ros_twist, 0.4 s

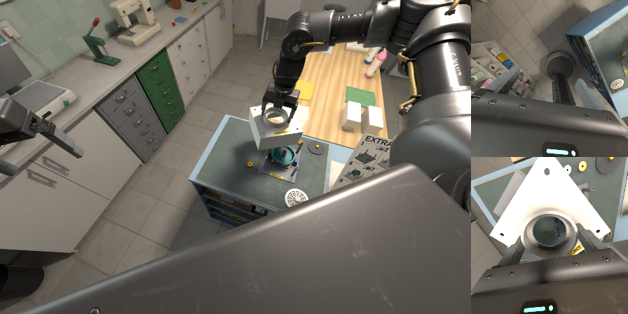R 527 -346 257, 0 0 -100, -68 -73 0, 96. L 411 280 453, 0 0 -100, 0 -100 0, 110. Base. Head -20 58. Camera 115 -24 743, 50 -18 -85, -34 -94 0

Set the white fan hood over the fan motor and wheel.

right_twist: {linear: {x: -0.125, y: -0.067, z: -0.057}, angular: {x: 0.00, y: 0.00, z: -0.89}}
right_gripper: {position: 0.086}
left_twist: {linear: {x: 0.000, y: 0.000, z: 0.000}, angular: {x: 0.00, y: 0.00, z: 0.00}}
left_gripper: {position: 0.110}
cmd_vel: {linear: {x: 0.000, y: 0.000}, angular: {z: 0.000}}
head: {pan: 0.00, tilt: 0.00}
